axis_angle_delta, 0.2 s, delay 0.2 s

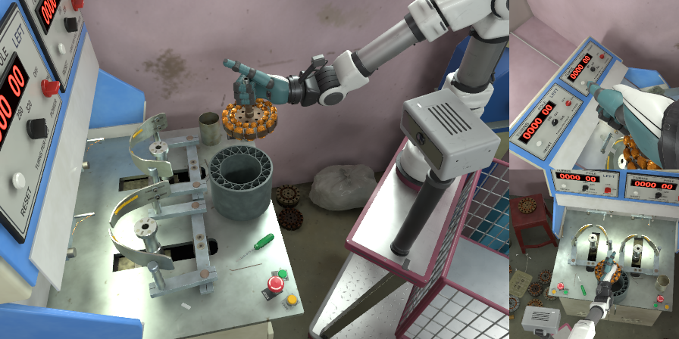R 673 332 420, 13 99 2, 99 -13 2, 0, tips 64 96 80, 23 44 55, 5 44 52, -12 43 50. Camera 283 829 877, 38 -57 -73, -83 -56 0

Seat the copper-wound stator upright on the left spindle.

position: -1.3 0.1 4.9; rotation: -0.97 -0.26 -0.02 1.3; thumb: 0.0 0.0 0.0; index: 0.0 0.2 0.0; middle: 0.0 0.4 0.0; ring: 0.0 0.2 -0.1
